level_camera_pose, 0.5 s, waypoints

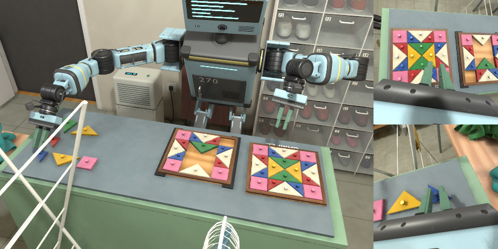R -555 797 921, -21 70 -68, -96 -1 29, 16. L 345 683 908, -26 83 -50, -89 -1 46, 15. Base. Camera 858, 1 60 80, 100 -1 0
R361699480479570432404499529016 L586671477474583450411499546015 B500500500

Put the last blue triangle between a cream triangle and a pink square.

R362702480479570432404499529021
